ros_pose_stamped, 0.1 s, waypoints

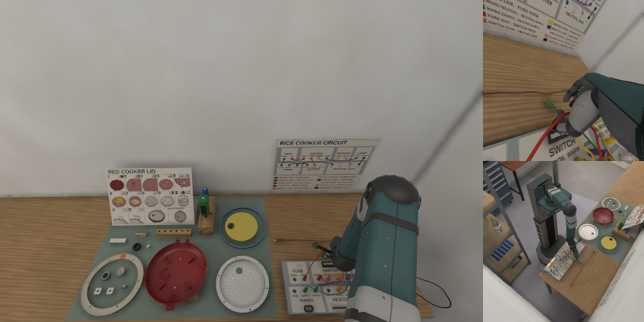R 527 -140 81, 15 17 -97, 81 -59 2, 12, tips 17 28 107, 17 66 108, 6 43 74. Base. Camera 24 182 1015, 74 8 -66, 10 -99 0
pose: {position: {x: 0.5270, y: -0.1403, z: 0.0807}, orientation: {x: -0.885, y: -0.450, z: -0.106, w: 0.043}}
gripper: {position: 0.0119}
thumb: {thumb_x: 0.0175, thumb_y: 0.0279, thumb_z: 0.1066}
index: {index_x: 0.0173, index_y: 0.0663, index_z: 0.1080}
middle: {middle_x: 0.0061, middle_y: 0.0433, middle_z: 0.0742}
base: {forward: 0.0000, left: 0.0000, turn_left: 0.000}

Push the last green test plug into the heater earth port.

pose: {position: {x: 0.5230, y: -0.1555, z: 0.0760}, orientation: {x: -0.900, y: -0.416, z: -0.124, w: 0.048}}
thumb: {thumb_x: 0.0175, thumb_y: 0.0279, thumb_z: 0.1065}
index: {index_x: 0.0177, index_y: 0.0655, index_z: 0.1073}
middle: {middle_x: 0.0061, middle_y: 0.0439, middle_z: 0.0739}
base: {forward: 0.0004, left: 0.0000, turn_left: 0.000}
